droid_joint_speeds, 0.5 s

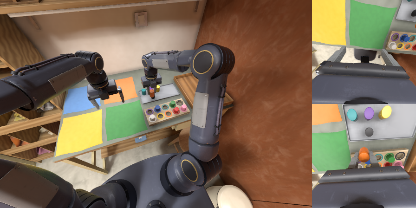R joints -6 36 4 83 -24 66 21, 529 -174 132, 0 0 -100, -1 -100 0, 31. L joints -33 26 -6 89 -16 75 33, 441 67 228, 0 0 -100, 0 -100 0, 110. Torso joints 468. Base. Camera 43 -26 674, 57 -21 -80, -34 -94 0

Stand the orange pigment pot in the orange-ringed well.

[0.14, -0.49, -0.05, 0.68, -0.01, -0.23, -0.08, 0.75, 0.00, 0.00, 0.00, 0.00, 0.00, 0.00, 0.00, 0.00, 0.000, 0.000, 0.000, 0.000]
